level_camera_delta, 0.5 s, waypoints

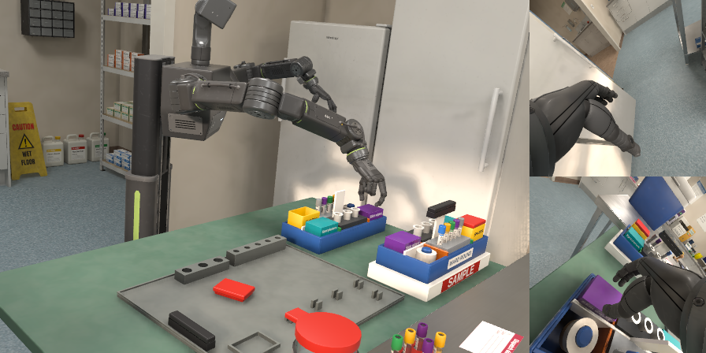R 345 458 1509, 0 100 -1, 71 -1 -70, 42, tips 13 12 105, 20 67 106, 5 67 106, -8 34 55, -18 33 49. L 251 323 2165, 0 100 0, -99 0 16, 81, tips 13 10 103, 18 -89 104, 3 -90 105, -11 -90 102, -24 -88 86. Base. Camera 552, 2 27 96, 100 -9 0

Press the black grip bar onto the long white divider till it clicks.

R472440458500464500494t500502500i500497500m500497500r499500500l500500500 L500500500 B500500500
